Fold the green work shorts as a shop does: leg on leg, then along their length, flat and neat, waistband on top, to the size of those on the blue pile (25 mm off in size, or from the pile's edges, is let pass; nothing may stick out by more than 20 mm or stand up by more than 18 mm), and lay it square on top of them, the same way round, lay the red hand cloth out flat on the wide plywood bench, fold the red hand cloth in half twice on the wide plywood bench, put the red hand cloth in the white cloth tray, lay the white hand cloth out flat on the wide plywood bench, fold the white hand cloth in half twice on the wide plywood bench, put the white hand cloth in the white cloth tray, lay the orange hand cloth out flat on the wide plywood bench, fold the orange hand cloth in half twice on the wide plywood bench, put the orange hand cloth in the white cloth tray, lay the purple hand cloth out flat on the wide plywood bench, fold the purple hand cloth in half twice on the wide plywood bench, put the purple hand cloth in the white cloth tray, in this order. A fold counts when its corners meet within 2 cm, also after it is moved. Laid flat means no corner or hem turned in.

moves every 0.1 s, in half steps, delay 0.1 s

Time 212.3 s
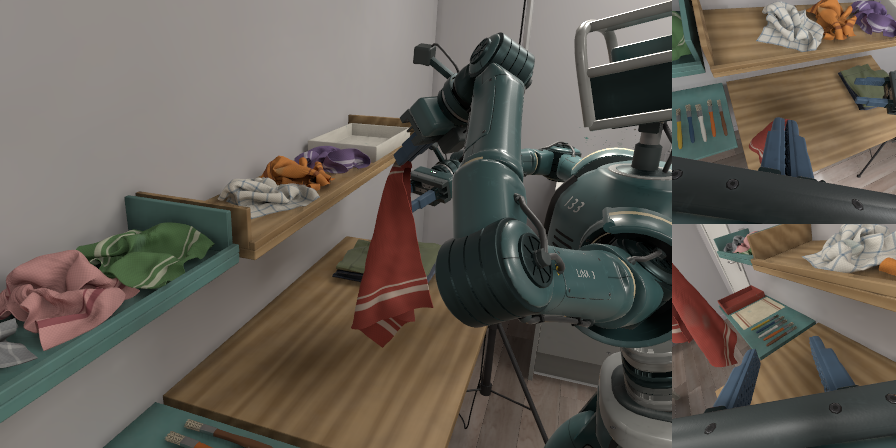C520 R532592528423530444441500581055e642583591 L524550455454567558578501562002e535555362

hold
hold
hold
hold
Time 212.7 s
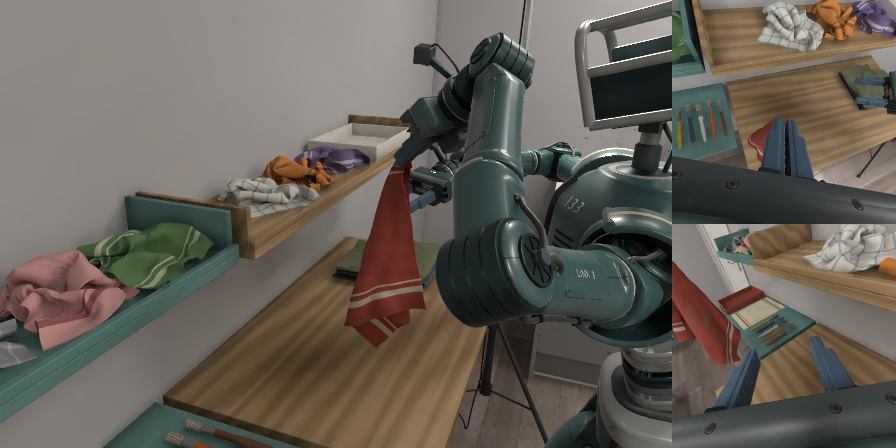C520 R532592528423530444441500581055e642583591 L524550455454567558578501562002e535555362

hold
hold
hold
hold
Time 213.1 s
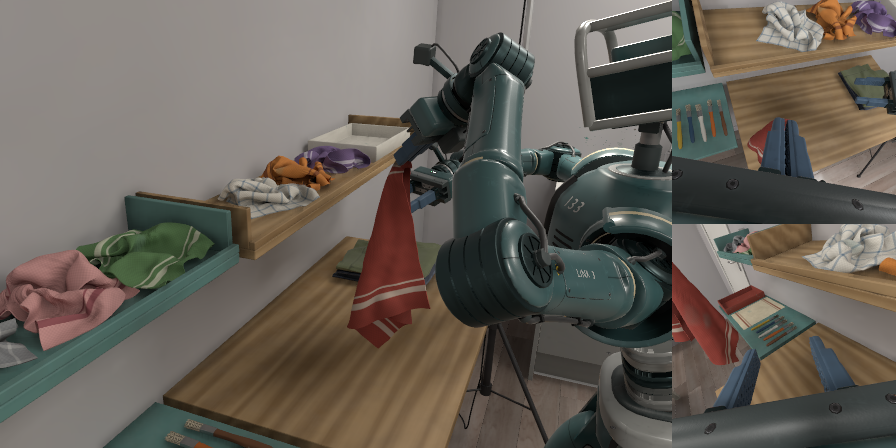C520 R532592528423530444441500581055e642583591 L524550455454567558578501562002e535555362

hold
hold
hold
hold
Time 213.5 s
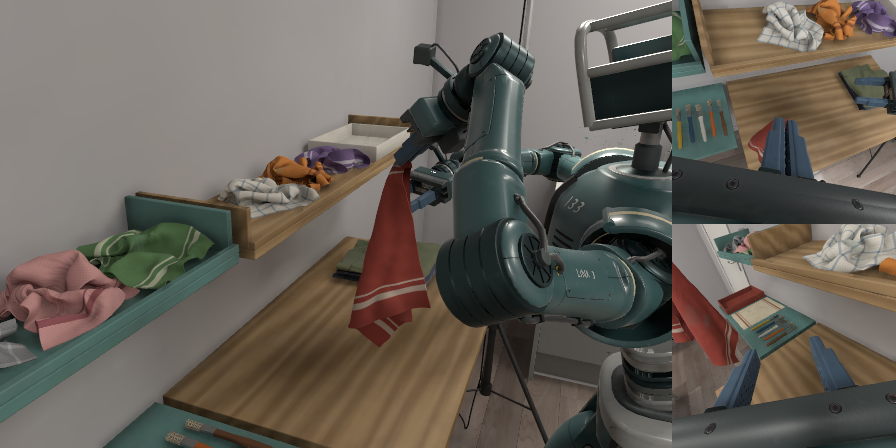C520 R532592528423530444441500581055e642583591 L524550455454567558578501562002e535555362

hold
hold
hold
hold
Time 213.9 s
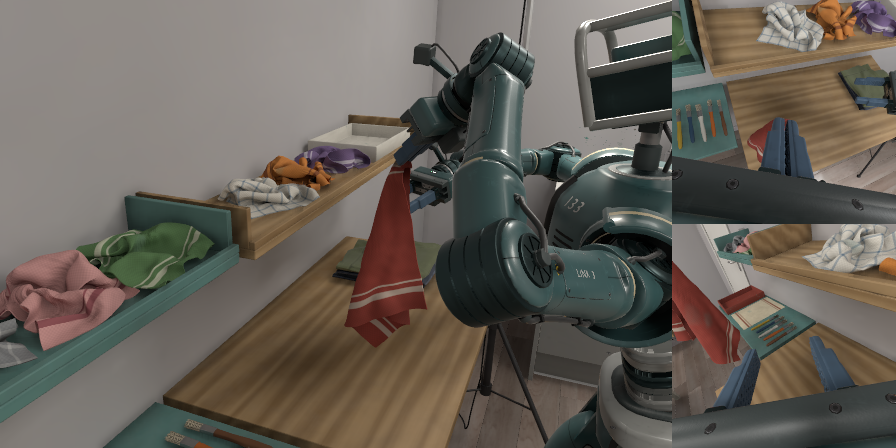C520 R532592528423530444441500581055e642583591 L524550455454567558578501562002e535555362

hold
hold
hold
hold
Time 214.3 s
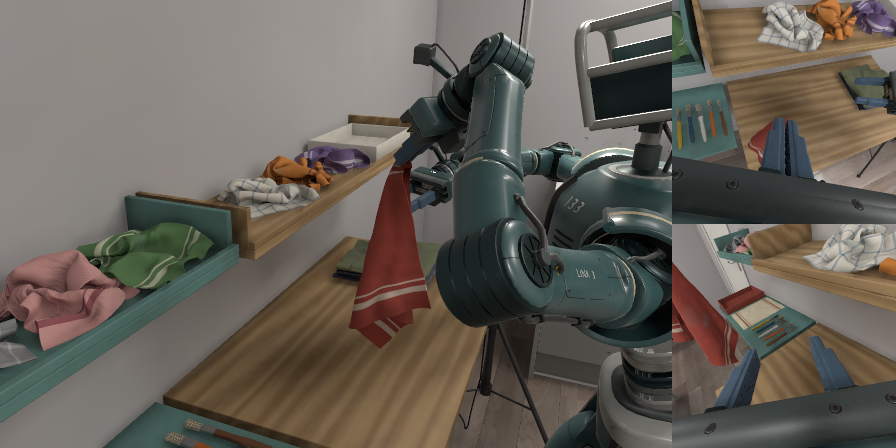C520 R532592528423530444441500581055e642583591 L524550455454567558578501562002e535555362

hold
hold
hold
hold
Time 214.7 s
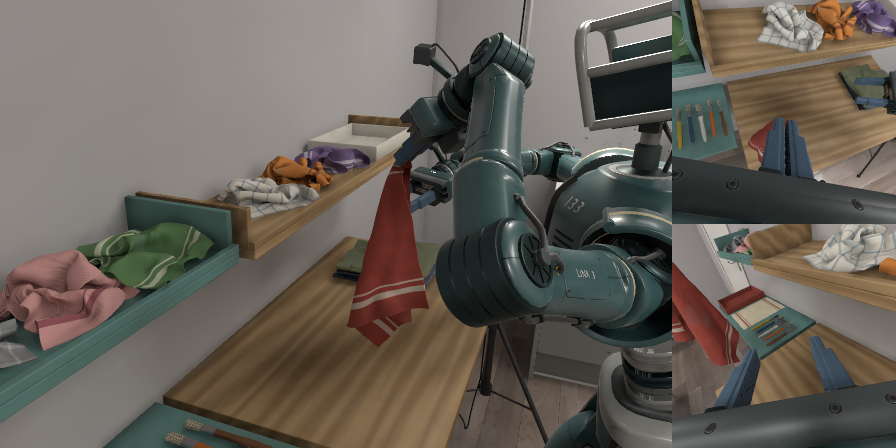C520 R532592528423530444441500581055e642583591 L524550455454567558578501562002e535555362

hold
hold
hold
hold
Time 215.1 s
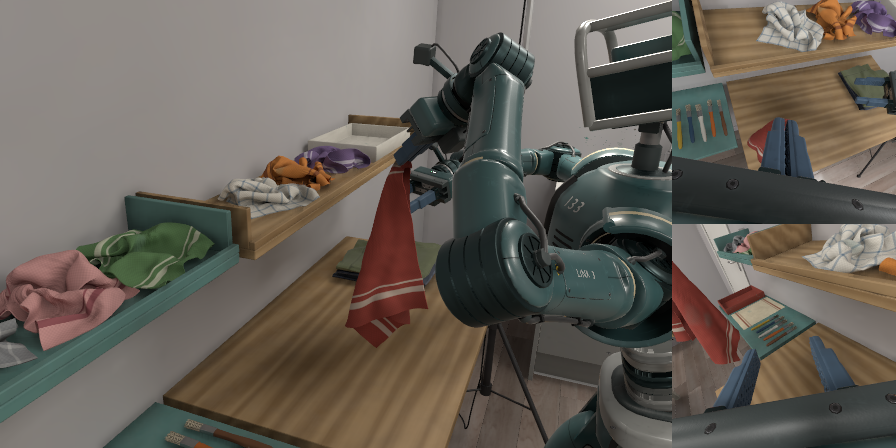C520 R532592528423530444441500581055e642583591 L524550455454567558578501562002e535555362

hold
hold
hold
hold
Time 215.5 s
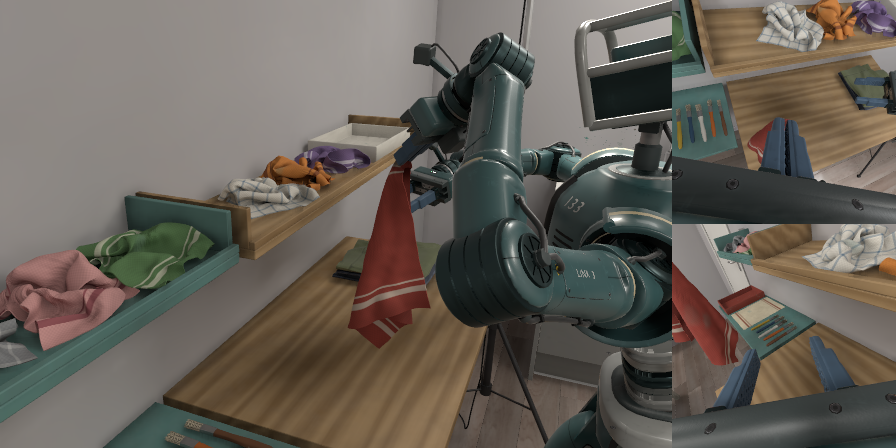C520 R532592528423530444441500581055e642583591 L524550455454567558578501562002e535555362

hold
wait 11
R500500497500500500497 L499500501
R499500493500500500496 L496498504500498500500
R495502486 L493496510501496499500
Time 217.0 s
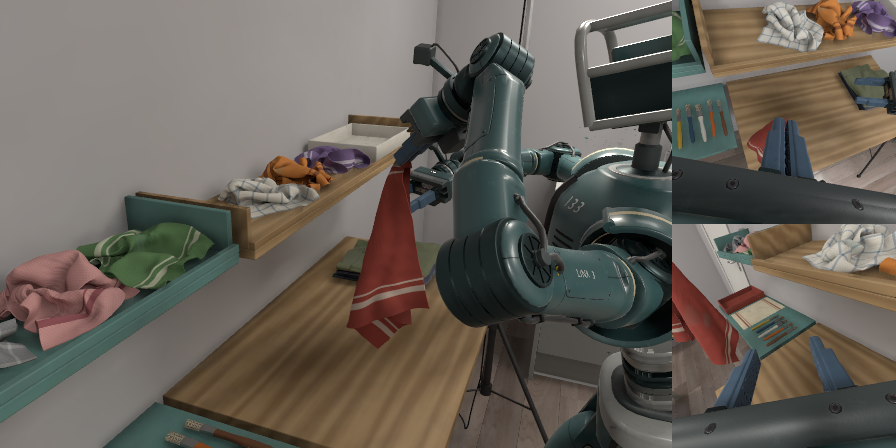C520 R532592528423530444441500581052e642583591 L524550455454567558578501562002e535555362

R492502480499500501500 L490494512501494499500
R491502473497498503500 L485494516500490500500
R490504469497498503496 L481492521499488501500
R487506463498500504500 L476490528500488500500
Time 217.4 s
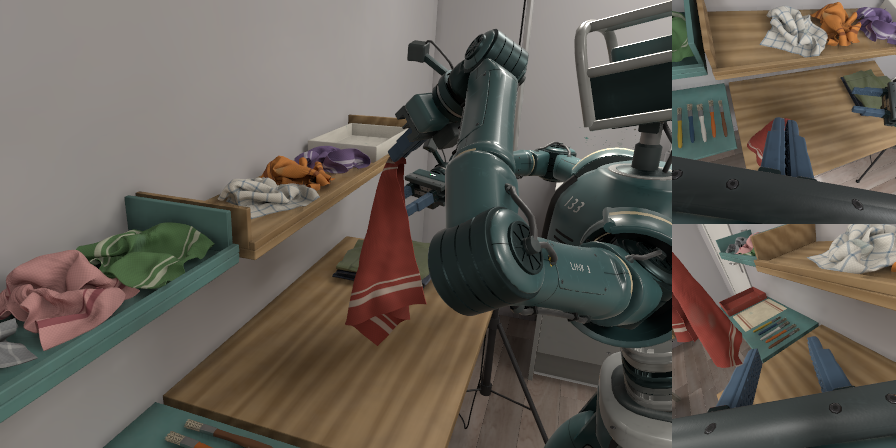C520 R531593523423529443441500580051e638583591 L521549457451567556575500566002e533553365

R485504454498500504500 L472488532500484500500
R482504446496498504500 L468484533501482501500
R481508441496498504496 L466484537501480501500
R479506437496498504500 L463484540500478500500
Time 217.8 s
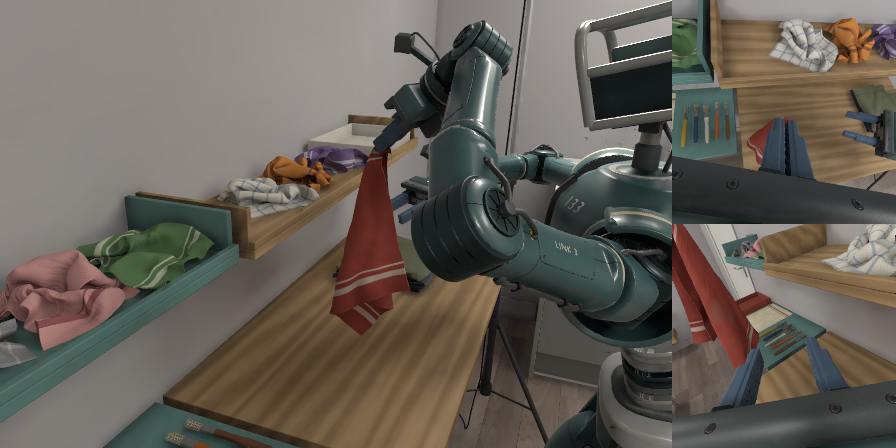C520 R527594513423526442440500580047e629585590 L515546464445567549567500574002e530548374

R479506440496498504500e438536481 L465484538500480500500
R481506447497500506500 L469486534500482500500
R485504451497500506497 L471486530501482501500
R487504457497498503500 L475488526501484501500
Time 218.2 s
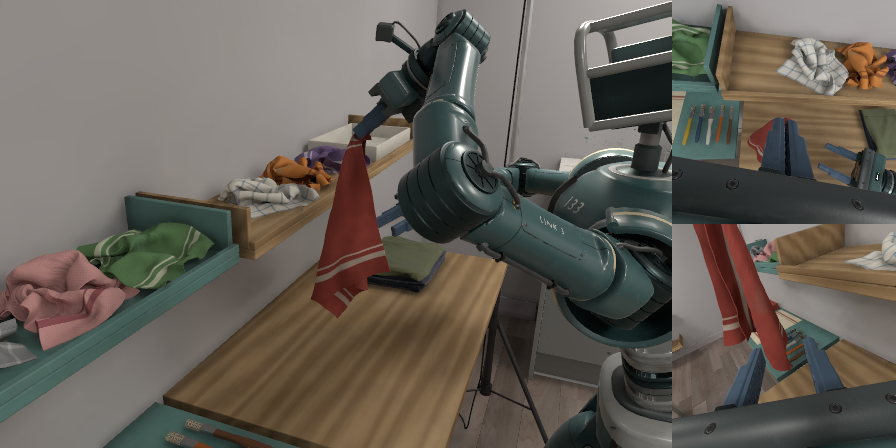C520 R523595500423521440439500579043e616594587 L508543472438568540555500584002e528542386

R487504466499498501500 L479490522500488500500
R491502473499500501500 L484492518500490500500
R494502479499500501500 L488494514500492500500
R495500486 L493496510
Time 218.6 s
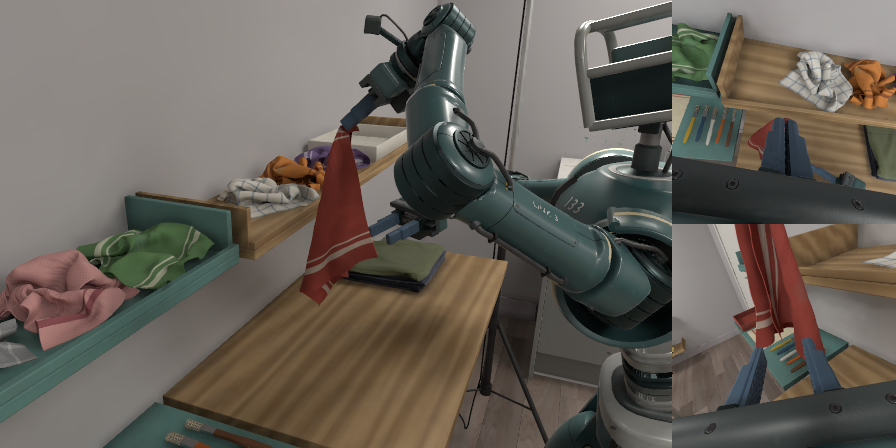C520 R520596492423519439438500579040e609600583 L503541477434567534546500589002e528539393

R497502491499500501500 L496498504500498500500
R499502496
L499500501
hold
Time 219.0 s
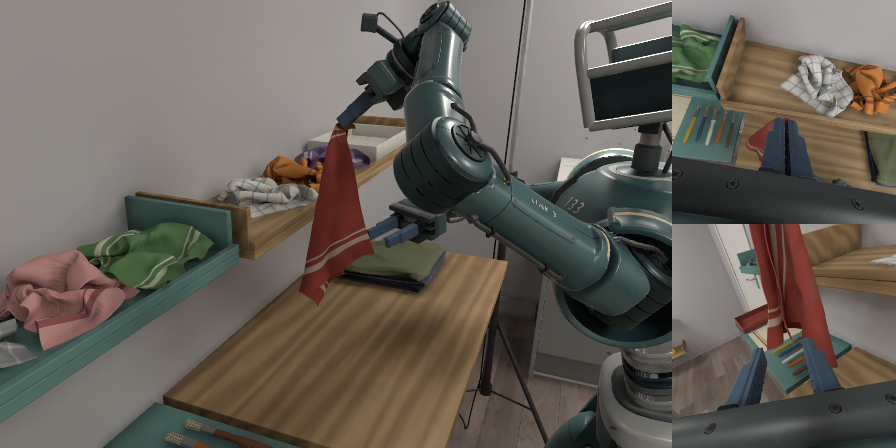C520 R519596490423518439438500579040e607603581 L502540479434567532544500590002e528538395

L500500500
hold
hold
hold
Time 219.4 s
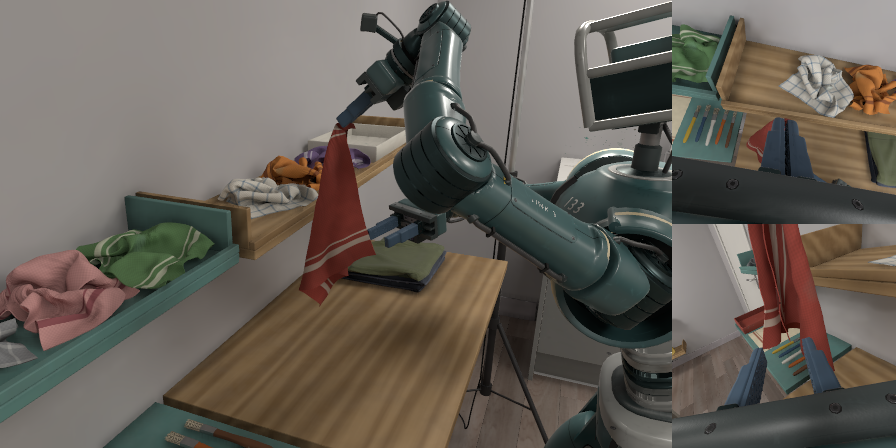C520 R519596490423518439438500579040e607603581 L501540479434567532544500590002e528538395

hold
hold
hold
hold
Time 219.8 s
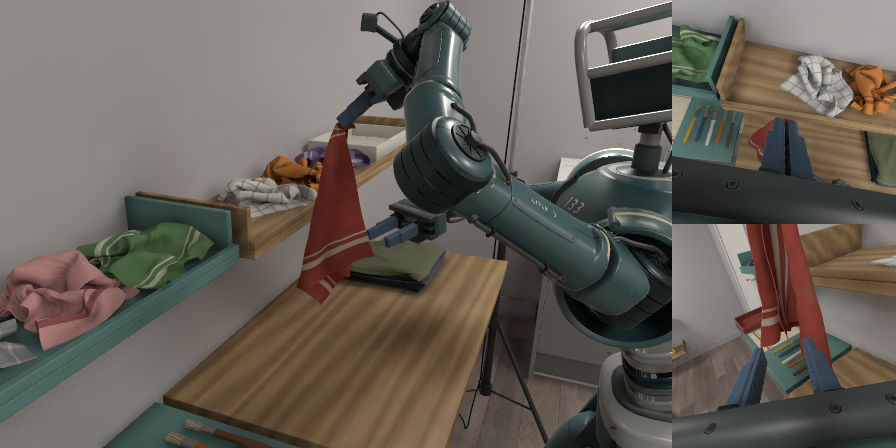C520 R519596490423518439438500579040e607603581 L501540479434567532544500590002e528538395

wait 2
R493502496500500500497
R485504490500500500493
R474508481e472502485
R467510476500500500497
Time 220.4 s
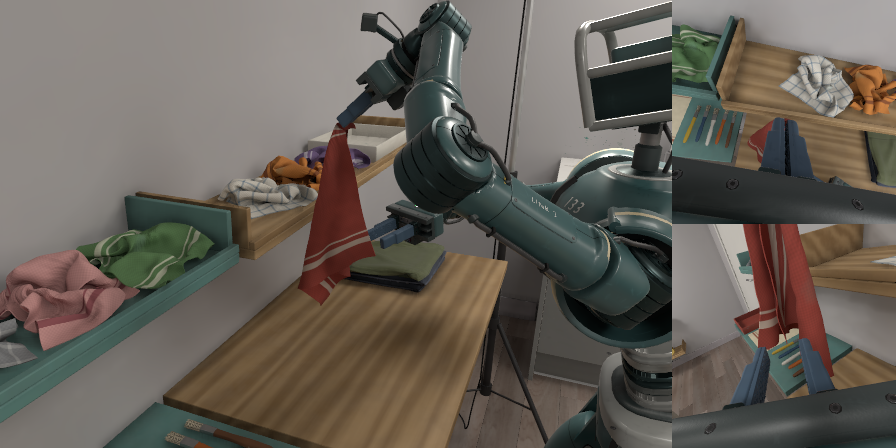C520 R517597488423518439438500579033e605603580 L501540479434567532544500590002e528538395

R468510475
R470510476
R472508479
R475506482
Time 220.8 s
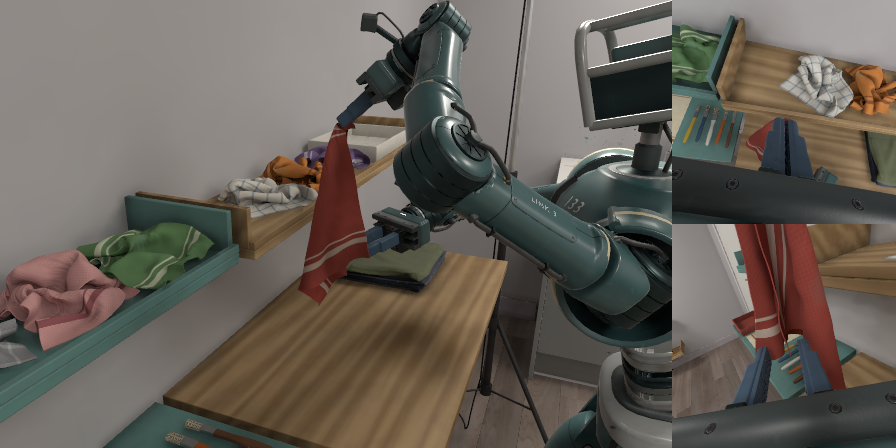C520 R510599483423518439438500579030e598605575 L501540479434567532544500590002e528538395

R478504482
R482504484
R488502490
R493500496
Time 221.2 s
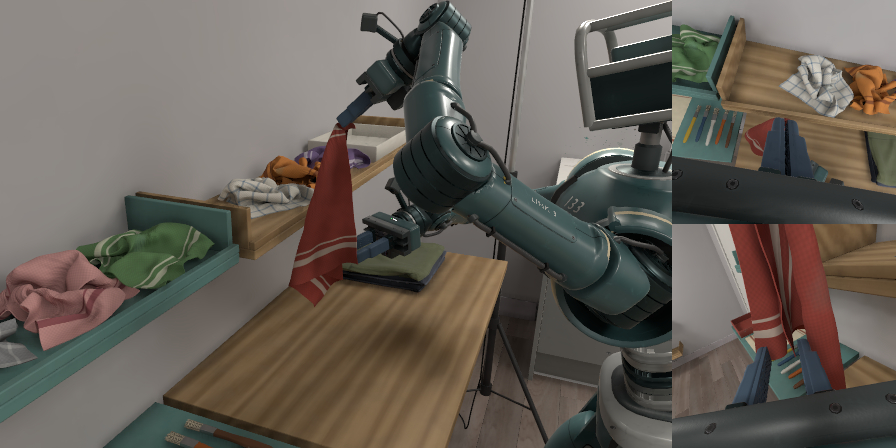C520 R505600479423518439438500579030e593607571 L501540479434567532544500590002e528538395

R497500500
hold
hold
hold
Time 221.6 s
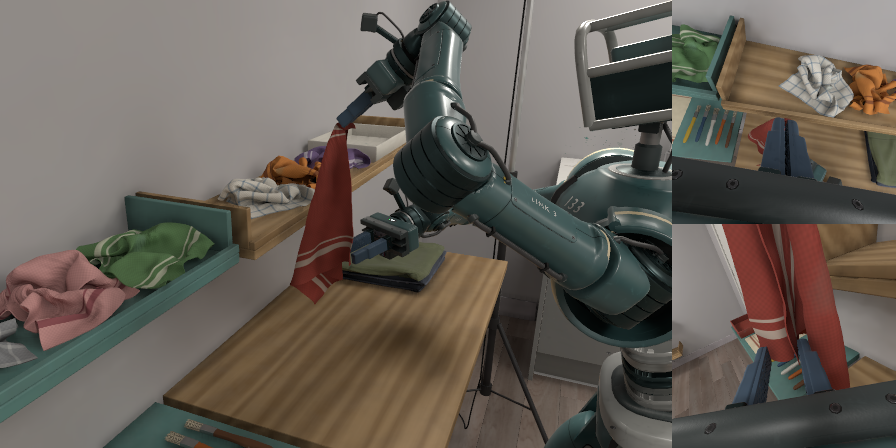C520 R505600479423518439438500579030e592607570 L501540479434567532544500590002e528538395

hold
hold
hold
hold
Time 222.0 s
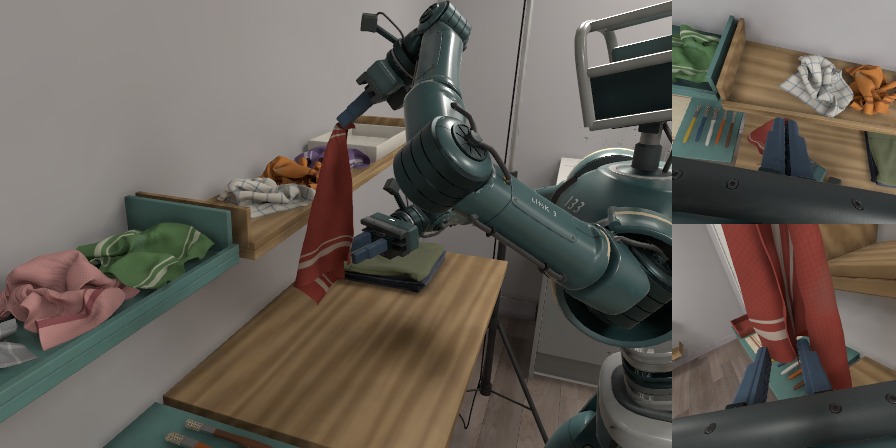C520 R505600479423518439438500579030e592607570 L501540479434567532544500590002e528538395

hold
hold
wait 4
R500500503500500500490
R500500506500500500490
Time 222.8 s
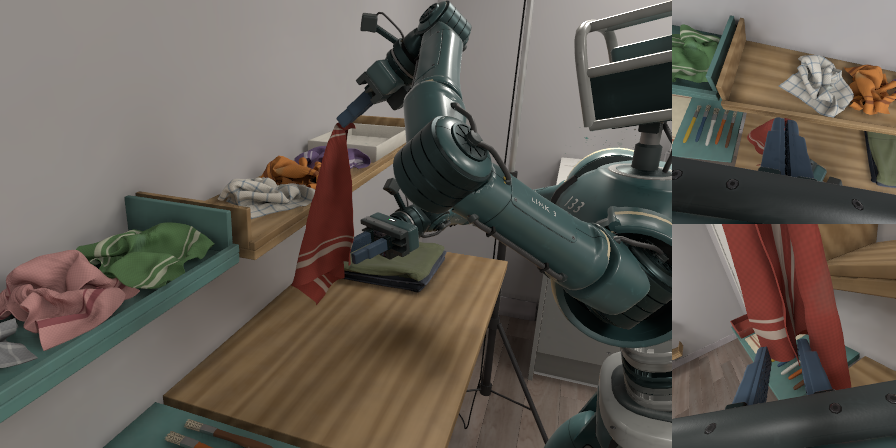C520 R505600479423518439438500579030e592607570 L501540479434567532544500590002e528538395

R500498506500500500490
R500498506500500500490
R500500506500500500490
R498500504500500500494
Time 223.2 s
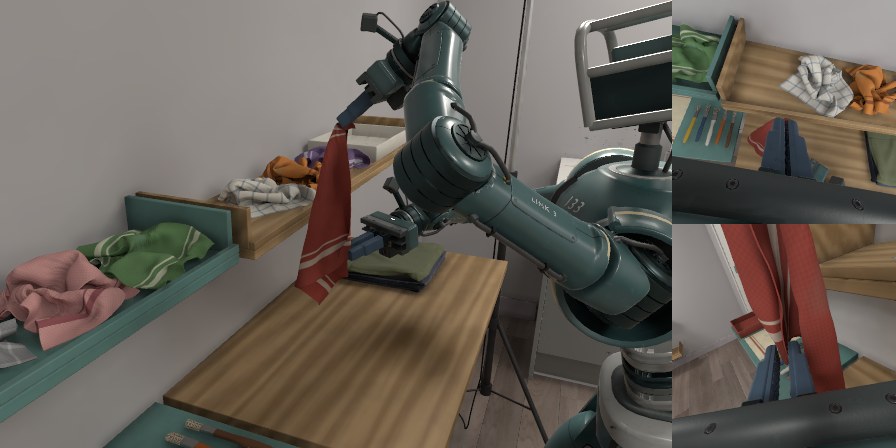C520 R505600480423518439438500579009e593606571 L501540479434567532544500590002e528538395

R499500501500500500495
hold
hold
R500500500
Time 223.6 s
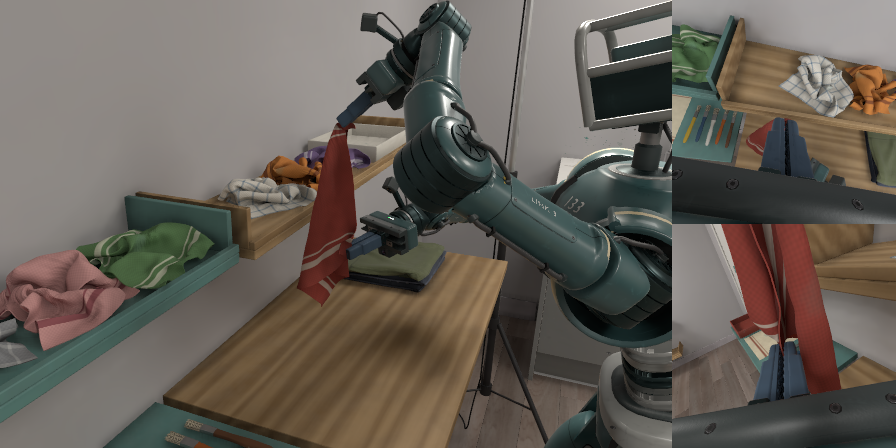C520 R505600480423518439438500579003e593606571 L501540479434567532544500590002e528538395

R500500500500500500490
hold
hold
hold
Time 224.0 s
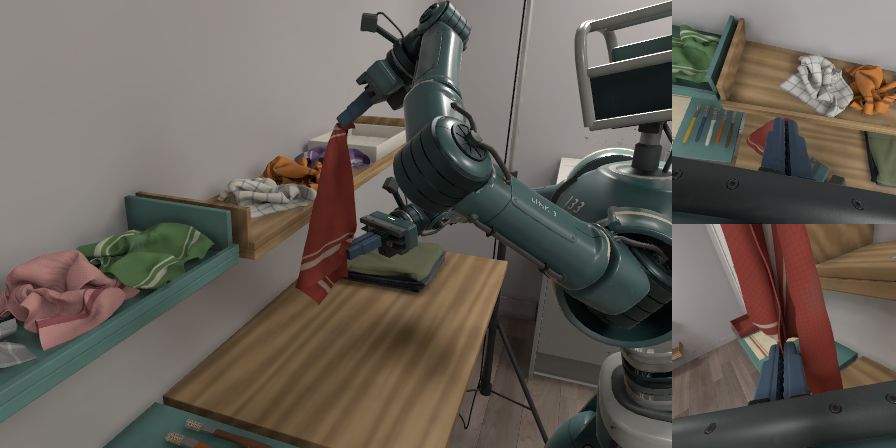C520 R505600480423518439438500579003e593606571 L501540479434567532544500590002e528538395

hold
hold
hold
hold
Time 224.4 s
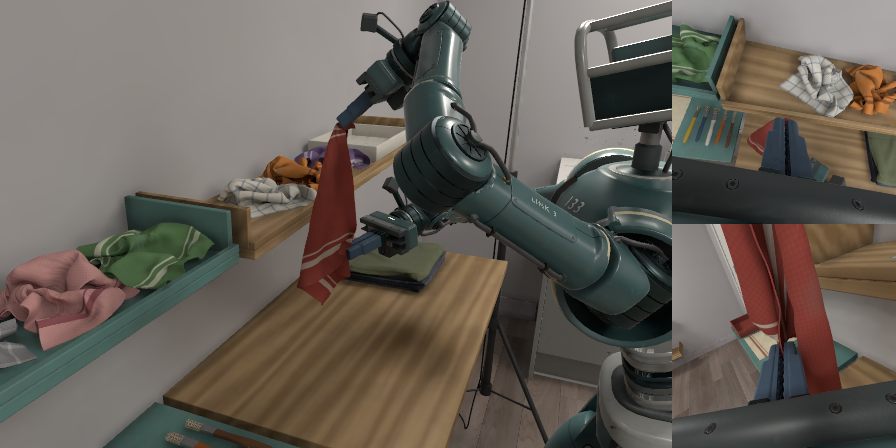C520 R505600480423518439438500579003e593606571 L501540479434567532544500590002e528538395

hold
R500500500500500500513
hold
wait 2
R503500500
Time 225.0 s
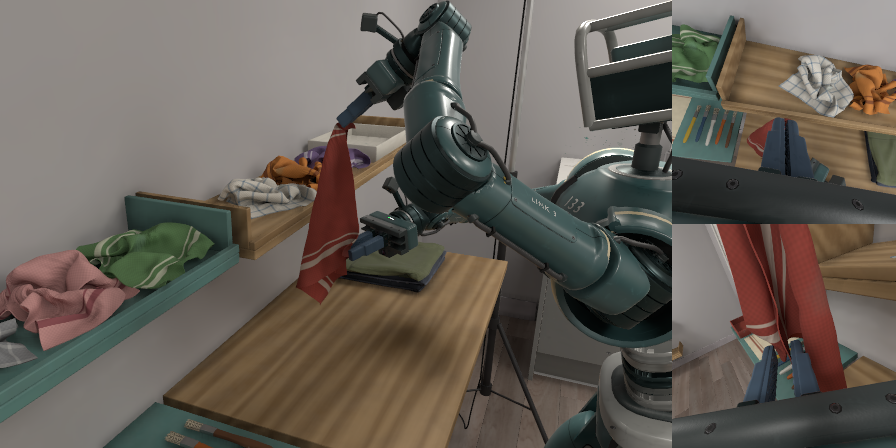C520 R505600480423518439438500579016e593606571 L501540479434567532544500590002e528538395

R504500502
R506498503
R510498505
R511498506
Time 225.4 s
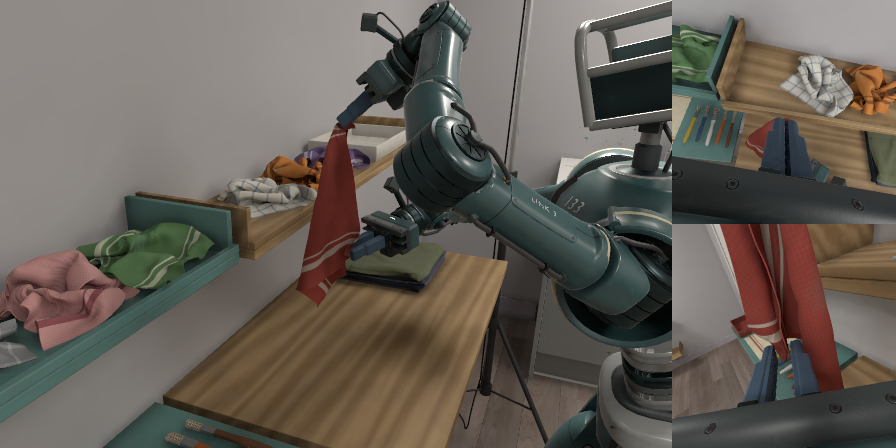C520 R505600481423518439438500579016e594606571 L501540479434567532544500590002e528538395

R510498507
R510498507
hold
hold
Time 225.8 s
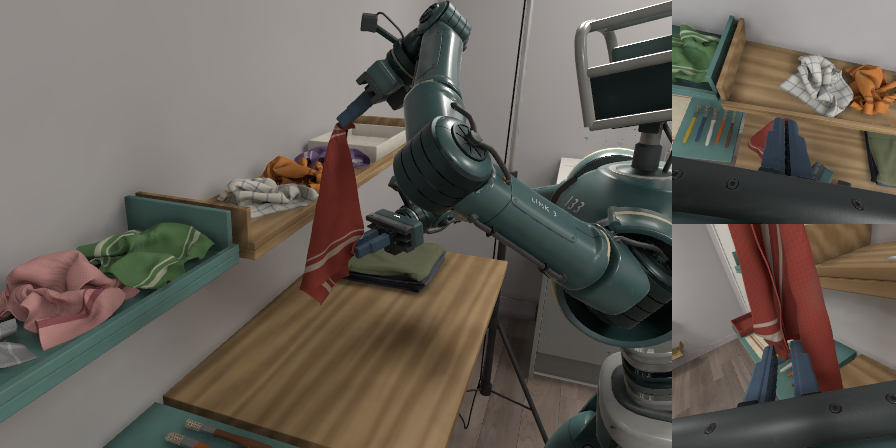C520 R508599482423518439438500579016e596606573 L501540479434567532544500590002e528538395

hold
hold
hold
hold
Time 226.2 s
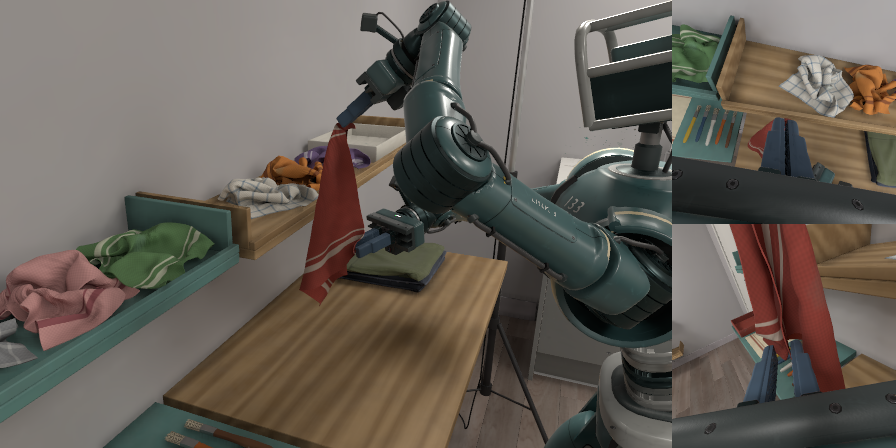C520 R508599482423518439438500579016e596606573 L501540479434567532544500590002e528538395

hold
hold
hold
hold
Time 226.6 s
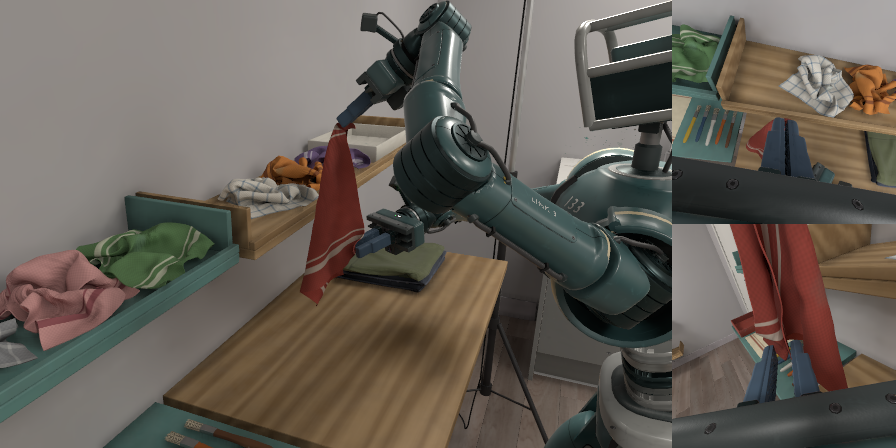C520 R508599482423518439438500579016e596606573 L501540479434567532544500590002e528538395

hold
hold
R504498502
R510498505
R514498506e510492510
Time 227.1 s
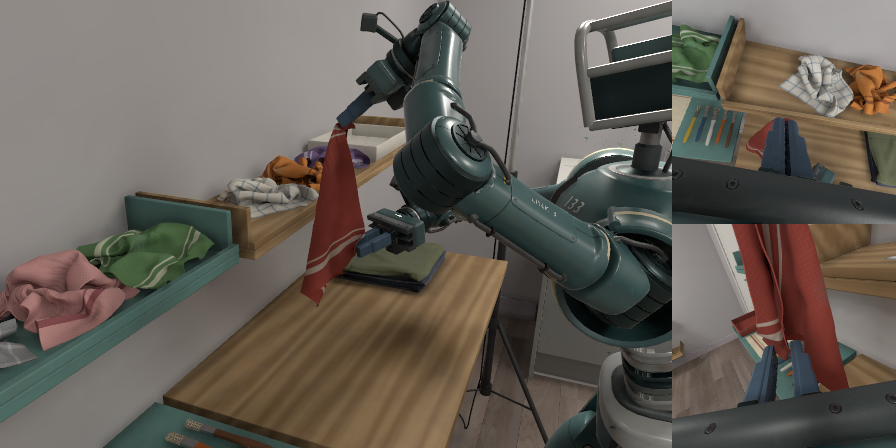C520 R508599483423518439438500579016e596606573 L501540479434567532544500590002e528538395

R514498506
R514496506
R514496506
R514498506
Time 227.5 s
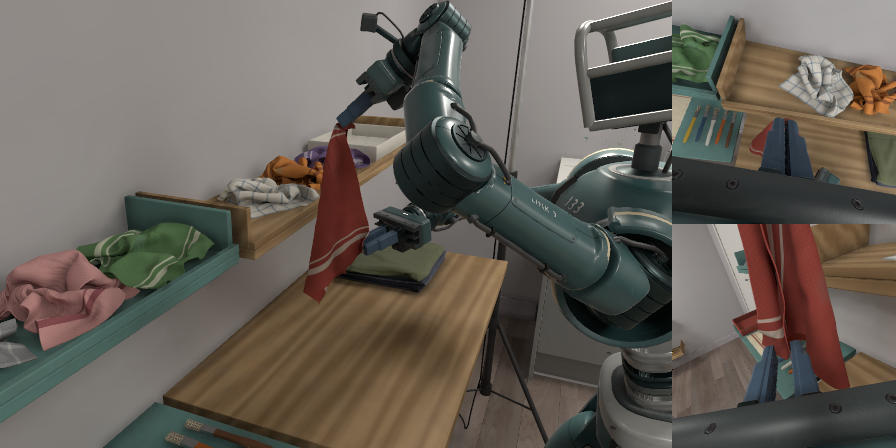C520 R512598484423518439438500579016e598605575 L501540479434567532544500590002e528538395

R513498505
R510498505
R507500504
hold
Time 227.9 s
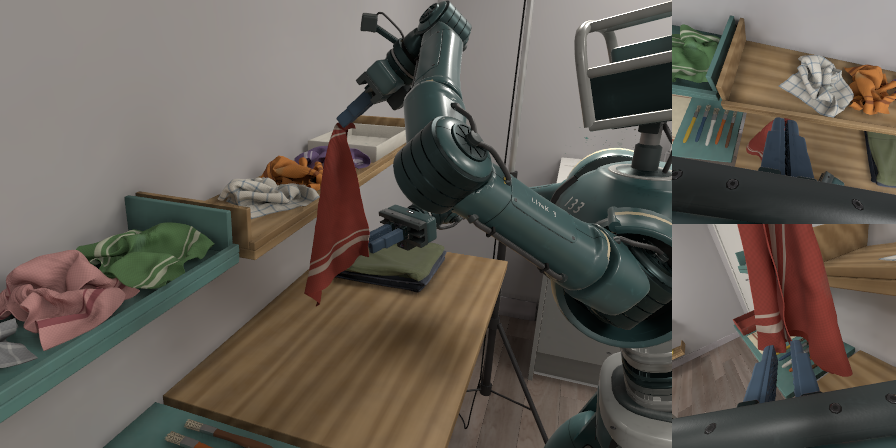C520 R514598485423518439438500579016e601605577 L501540479434567532544500590002e528538395

hold
hold
hold
hold
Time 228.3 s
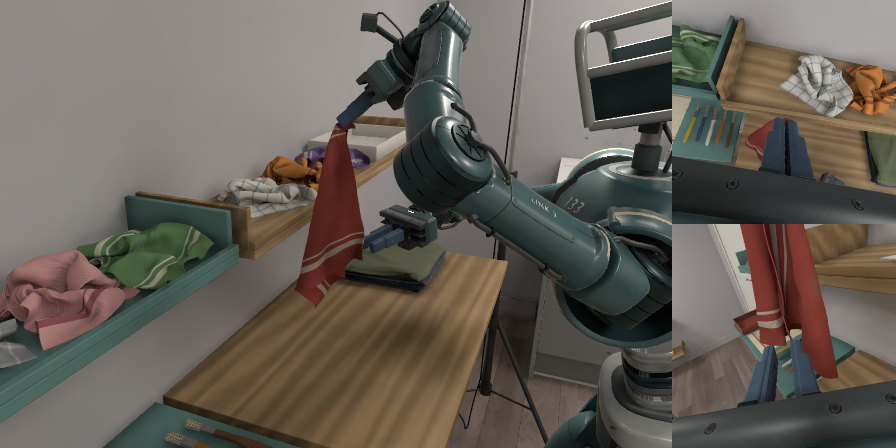C520 R514598485423518439438500579016e601605577 L501540479434567532544500590002e528538395

hold
hold
hold
hold
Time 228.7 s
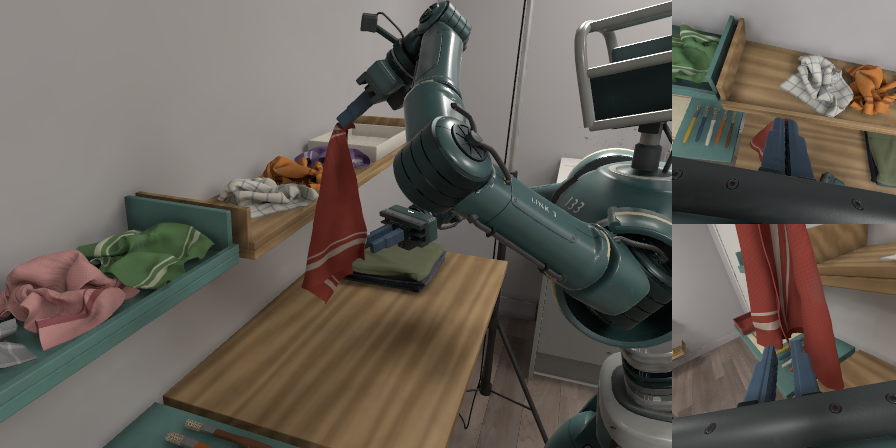C520 R514598485423518439438500579016e601605577 L501540479434567532544500590002e528538395

hold
hold
hold
hold
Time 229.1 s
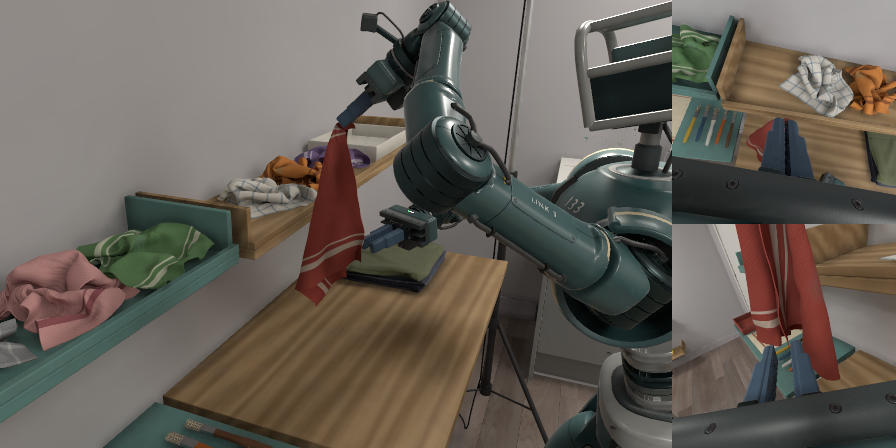C520 R514598485423518439438500579016e601605577 L501540479434567532544500590002e528538395

hold
hold
hold
hold
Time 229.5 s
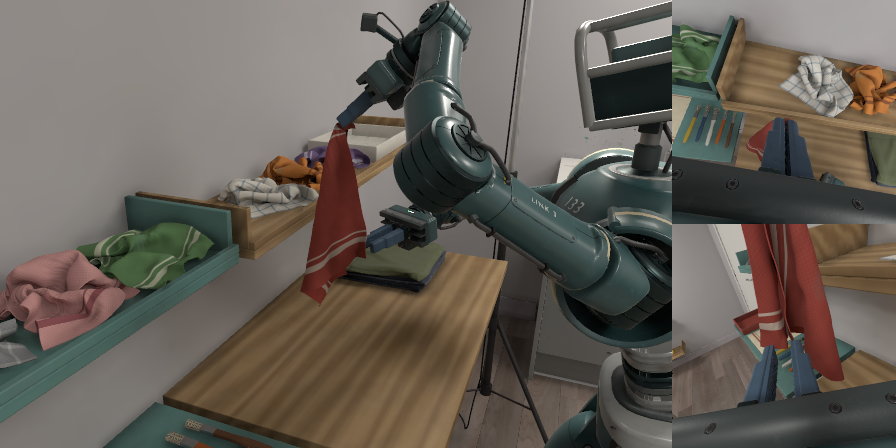C520 R514598485423518439438500579016e601605577 L501540479434567532544500590002e528538395

hold
hold
hold
hold
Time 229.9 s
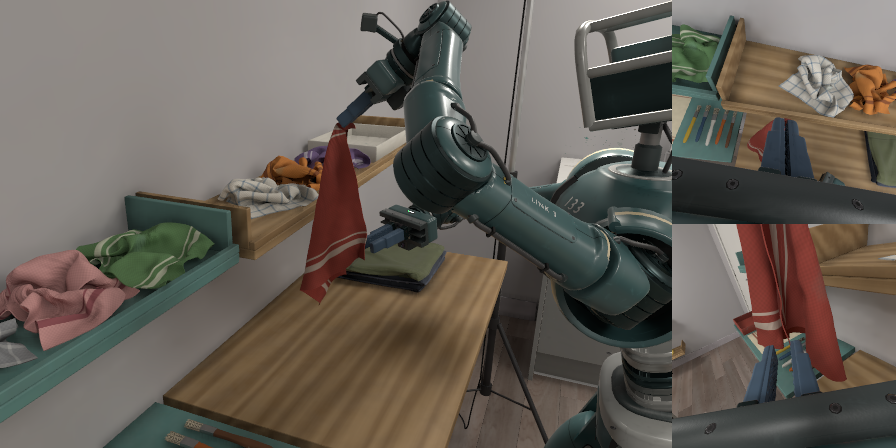C520 R514598485423518439438500579016e601605577 L501540479434567532544500590002e528538395

hold
hold
hold
hold
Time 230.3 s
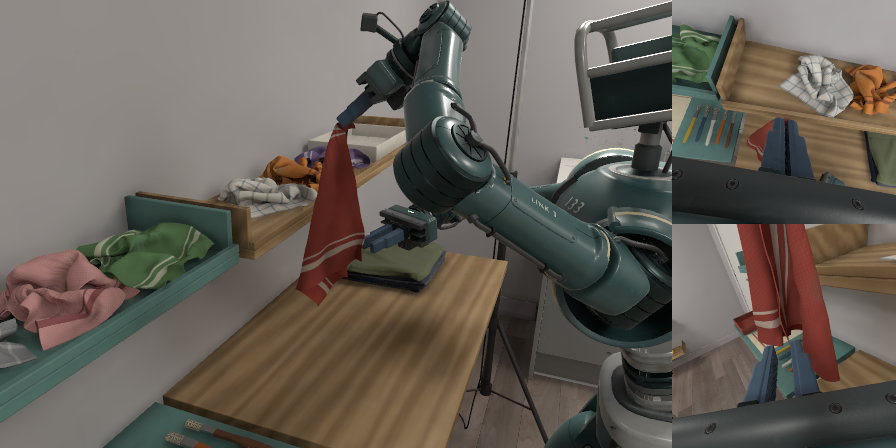C520 R514598485423518439438500579016e601605577 L501540479434567532544500590002e528538395

hold
hold
hold
hold
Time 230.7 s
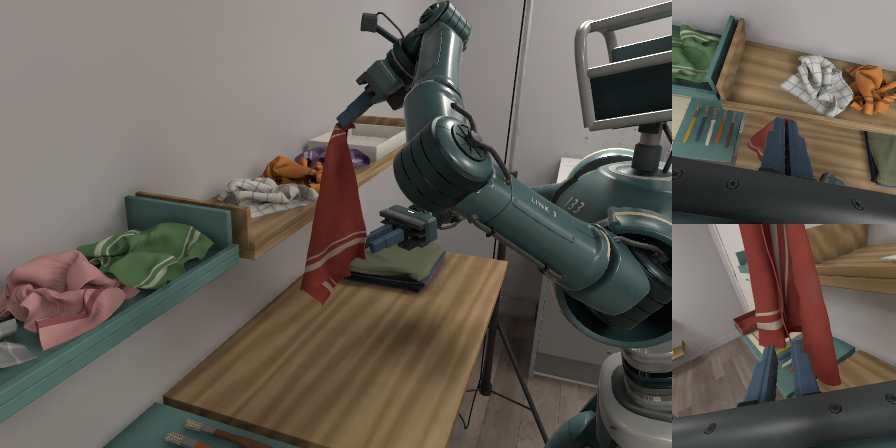C520 R514598485423518439438500579016e601605577 L501540479434567532544500590002e528538395

hold
hold
hold
hold
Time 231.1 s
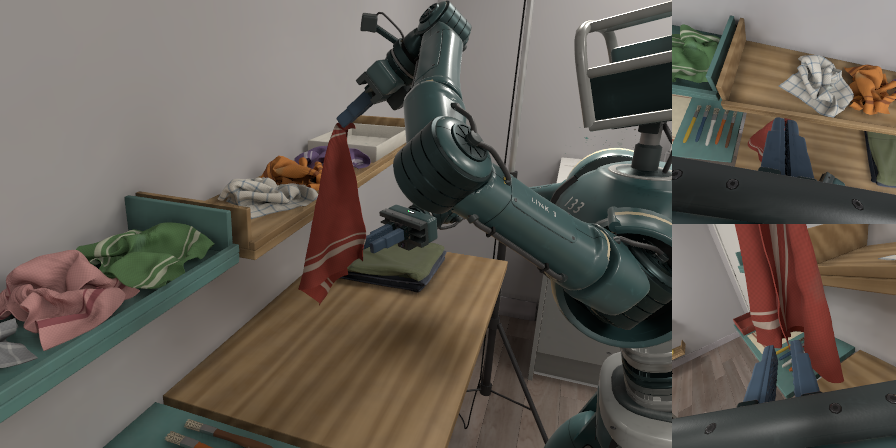C520 R514598485423518439438500579016e601605577 L501540479434567532544500590002e528538395

hold
hold
hold
hold
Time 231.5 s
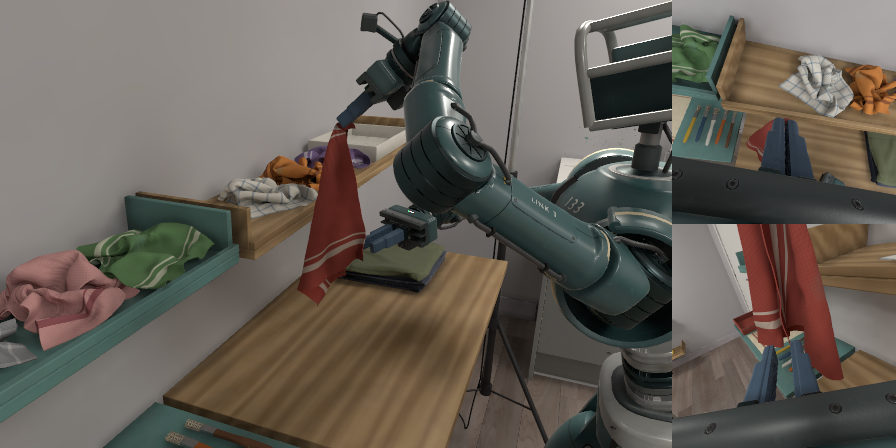C520 R514598485423518439438500579016e601605577 L501540479434567532544500590002e528538395

hold
hold
hold
R494500505
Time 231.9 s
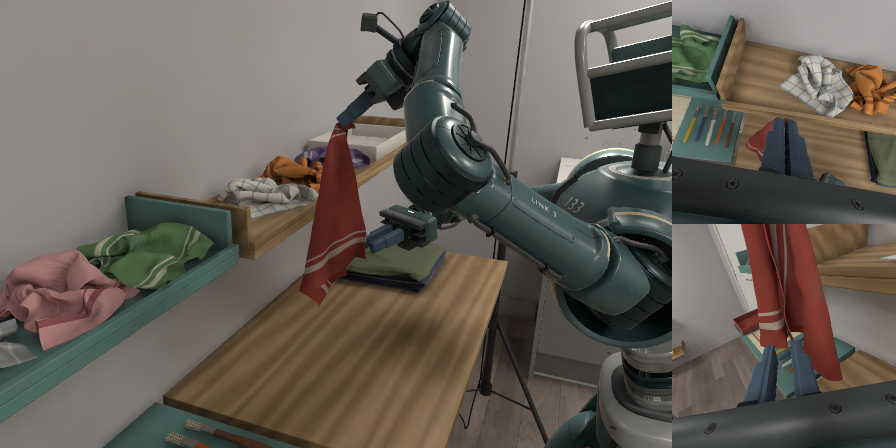C520 R514598485423518439438500579016e601605577 L501540479434567532544500590002e528538395

R488500508
R484500507
R481502504
R482502495
